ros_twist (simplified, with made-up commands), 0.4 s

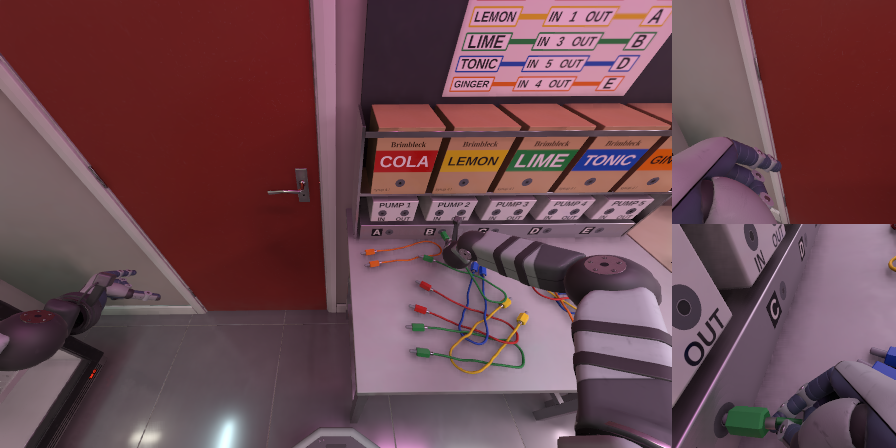R 663 -362 33, 82 21 -53, -3 -91 -41, 0, tips 8 47 98, 14 45 101, 5 38 54, -8 35 47. L 405 406 194, 53 -37 -77, -58 -82 -1, 61, tips 13 11 103, 13 -89 104, 5 -37 63, -9 -34 56. Base. Head 0 45. Camera 129 -1 648, 71 0 -71, 0 -100 0

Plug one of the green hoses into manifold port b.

right_twist: {linear: {x: 0.002, y: 0.002, z: -0.001}, angular: {x: 0.00, y: 0.00, z: 0.00}}
right_gripper: {position: 0.000}
right_thumb: {thumb_x: 0.000, thumb_y: 0.000, thumb_z: 0.000}
right_index: {index_x: 0.000, index_y: 0.000, index_z: 0.000}
right_middle: {middle_x: 0.000, middle_y: 0.000, middle_z: 0.000}
right_ring: {ring_x: 0.000, ring_y: 0.000, ring_z: 0.000}
left_twist: {linear: {x: 0.000, y: 0.000, z: 0.000}, angular: {x: 0.00, y: 0.00, z: 0.00}}
left_gripper: {position: 0.061}
left_thumb: {thumb_x: 0.000, thumb_y: 0.000, thumb_z: 0.000}
left_index: {index_x: 0.000, index_y: 0.000, index_z: 0.000}
left_middle: {middle_x: 0.000, middle_y: 0.000, middle_z: 0.000}
left_ring: {ring_x: 0.000, ring_y: 0.000, ring_z: 0.000}
cmd_vel: {linear: {x: 0.000, y: 0.000}, angular: {z: 0.000}}
head: {pan: 0.00, tilt: 0.00}
